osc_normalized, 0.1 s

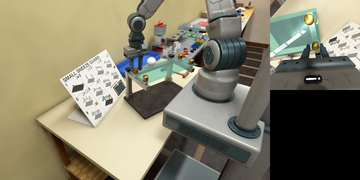R 428 38 248, 5 -3 -100, 43 90 0, 34. Base. Camera -33 638 630, 51 -65 -56, -80 -61 -2

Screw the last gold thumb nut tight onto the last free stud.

[0.001, -0.004, -0.001, -0.001, 0.000, 0.006, 1.00, 0.000, 0.000, 0.000]
